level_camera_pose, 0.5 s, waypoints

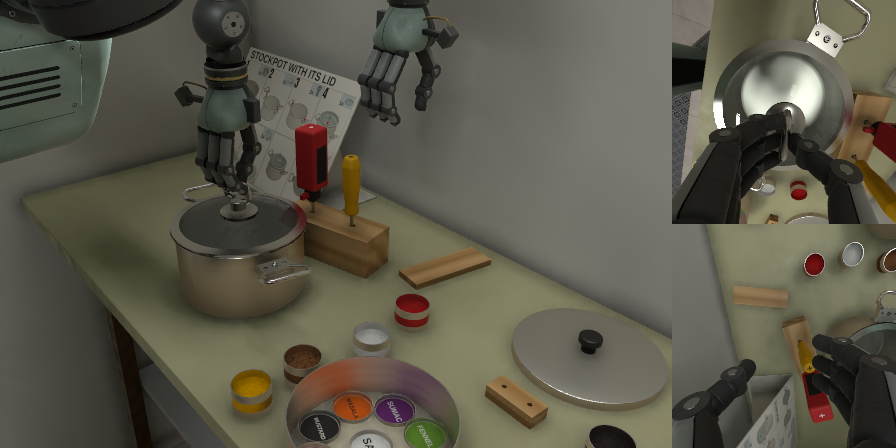R 102 299 935, 0 100 0, -77 0 -63, 58, tips 0 -39 145, 23 37 146, 0 37 146, -23 37 146. L -150 397 882, 1 100 1, 57 -1 82, 2, tips 0 11 146, 23 -7 146, 0 -9 146, -23 -9 146. Base. Camera 588, 0 47 88, 100 0 0
R525575484500600500423500437058t500500500i500500500m500500500r500500500 L462599471501600501557499582002t500500500i500500500m500500500r500500500 B500500500

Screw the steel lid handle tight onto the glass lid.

R526575484500600500423500437058 L462602471500600502600500500000t500467479i500517492m500517492r500515493
